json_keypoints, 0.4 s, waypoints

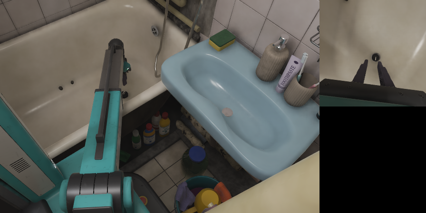R 485 644 168, 1 -1 -100, -22 98 -1, 35. Camera 40 -263 1379, 35 44 -83, 80 -60 2
{"arm": {"points": [484.5, 644.4, 288.2, 491.5, 616.7, 168.4, 479.4, 670.7, 168.0]}}

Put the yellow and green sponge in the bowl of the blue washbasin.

{"arm": {"points": [476.3, 596.0, 379.8, 484.1, 568.1, 259.7, 473.7, 625.4, 259.9]}}
